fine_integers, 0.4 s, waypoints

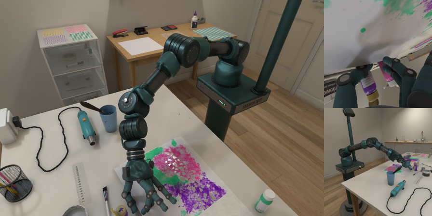R 774 426 33, 27 73 -62, -69 60 41, 21, tips 0 -21 144, 35 102 130, 12 18 146, -12 18 146, -35 102 129. Camera 860 699 667, -39 -67 -63, -87 49 2
77445,42590,3279,-7955,22862,9017,2127,0,-2128,14426,3455,10220,12961,1152,1818,14642,-1152,1819,14642,-3455,10245,12906

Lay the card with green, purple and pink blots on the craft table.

76534,42177,4279,-7767,22931,8972,700,0,-1384,14426,3454,10309,12908,1151,1027,14645,-1151,1028,14644,-3455,10323,12936
